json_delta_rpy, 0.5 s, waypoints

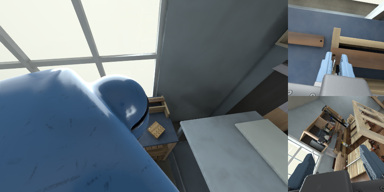R 169 -760 1670, -9 -100 -1, -72 7 -69, 94. L 349 697 989, 18 40 -90, 92 -39 1, 18. Base. Head 62 46. Camera 68 71 1762, 33 61 -72, 88 -47 0

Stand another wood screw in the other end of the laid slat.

{"right": {"position": {"x": 0.0, "y": -0.3, "z": -0.2}}, "left": {"position": {"x": 0.9, "y": 0.0, "z": -19.2}, "rotation": {"roll": 0.3, "pitch": 0.5, "yaw": 0.5}}}
